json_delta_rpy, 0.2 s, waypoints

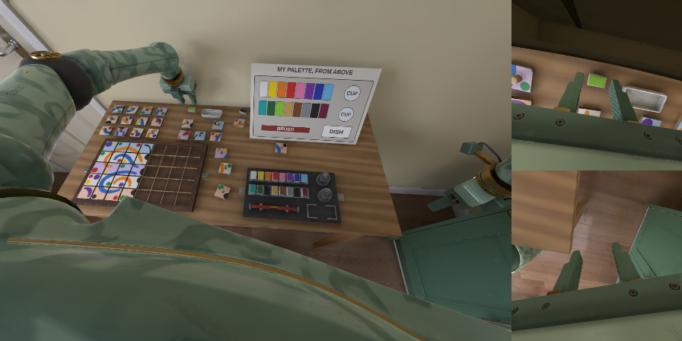R 421 -397 106, 0 -1 -100, 64 -77 1, 44. L 599 463 49, 23 5 -97, 22 -97 0, 38. Base. Camera 118 20 584, 44 15 -88, 31 -95 0

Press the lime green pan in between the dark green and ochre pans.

{"right": {"position": {"x": -0.3, "y": 0.0, "z": 0.1}}, "left": {"position": {"x": 0.7, "y": -1.4, "z": -3.0}, "rotation": {"roll": 0.0, "pitch": -0.1, "yaw": 0.2}}, "base": {"forward": 0.0, "left": 0.2, "turn_left": 0.0}}
